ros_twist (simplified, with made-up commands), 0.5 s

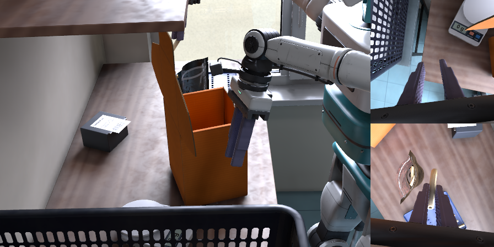R 477 -522 312, 17 13 -98, 64 -77 1, 13. L 466 212 332, 27 11 -96, 8 -99 -9, 30. Base. Camera 693 1160 1045, -11 -84 -54, -98 17 -6

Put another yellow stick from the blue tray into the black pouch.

right_twist: {linear: {x: -0.091, y: 0.096, z: 0.000}, angular: {x: -0.42, y: 0.49, z: -0.01}}
right_gripper: {position: 0.012}
left_twist: {linear: {x: 0.000, y: 0.000, z: 0.000}, angular: {x: 0.00, y: 0.00, z: 0.00}}
left_gripper: {position: 0.030}
cmd_vel: {linear: {x: 0.000, y: 0.000}, angular: {z: 0.000}}
